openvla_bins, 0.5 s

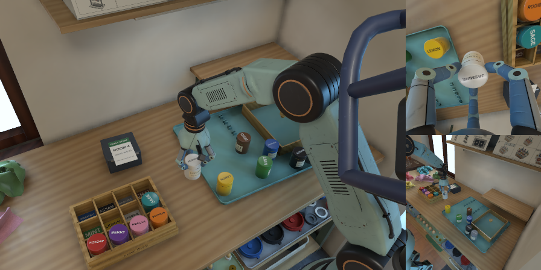R -31 81 1058, -5 70 71, -96 -22 15, 46, tips 0 -32 145, 26 16 146, -26 16 145. Base. Camera 974, 5 -71 -71

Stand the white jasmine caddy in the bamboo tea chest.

49 162 88 126 128 128 56 128 128 128 128 128 128 128 128 128 128 128 128
